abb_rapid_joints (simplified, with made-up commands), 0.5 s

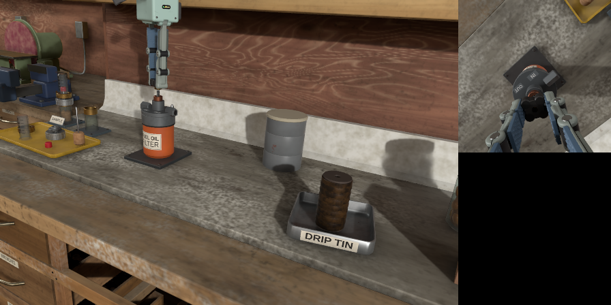R joints -16 52 38 59 -30 78 -131, 558 349 197, 0 0 -100, 2 100 0, 30. Torso joints 411. Base. Camera 197 -452 342, 55 76 -35, 82 -57 6
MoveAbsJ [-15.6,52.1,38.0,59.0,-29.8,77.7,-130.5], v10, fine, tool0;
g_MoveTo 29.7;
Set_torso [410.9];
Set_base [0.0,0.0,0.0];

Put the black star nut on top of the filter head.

MoveAbsJ [-15.5,52.8,37.7,60.0,-30.1,76.2,-130.3], v30, fine, tool0;
g_MoveTo 0.0;
